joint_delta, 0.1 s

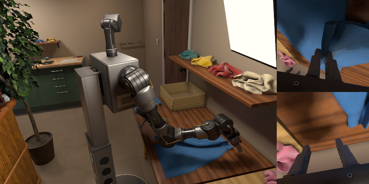R joints 19 4 39 97 -26 -86 4, 549 -504 96, 47 -16 -87, 32 95 0, 52. L joints 35 -2 -93 109 -28 -78 104, 276 -177 90, 39 -51 -77, 53 80 -27, 10. Torso joints 841. Base. Camera -285 -986 822, 41 82 -40, 88 -47 -6

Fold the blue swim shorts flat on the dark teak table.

R500498508503497499495500 L501503500502503498502491 B500500495
